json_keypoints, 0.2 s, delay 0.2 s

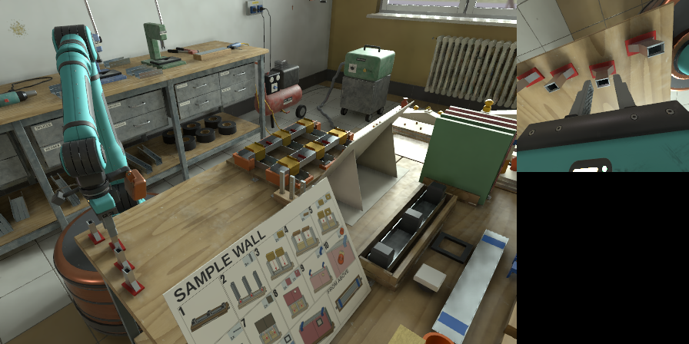R 393 -316 77, 0 -1 -100, -90 44 0, 35. Base. Camera 1058 -745 664, -36 76 -53, 91 41 -4
{"arm": {"points": [392.7, -315.8, 196.7, 417.3, -328.5, 76.7, 367.8, -304.4, 76.7]}, "base": [0.0, 0.0, 0.000]}

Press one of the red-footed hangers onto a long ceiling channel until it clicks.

{"arm": {"points": [392.2, -315.9, 170.2, 416.8, -328.8, 50.2, 367.4, -304.7, 50.1]}}
